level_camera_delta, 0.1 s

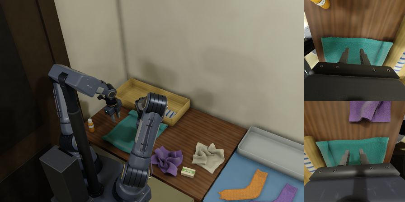R -93 1283 1312, 5 100 7, -57 9 -82, 30. L -287 1284 1447, 5 100 7, 57 -9 82, 33. Base. Camera 1376, -3 63 78, 100 5 0

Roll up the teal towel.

R479502472499500501500 L480502472499500500500 B500500500
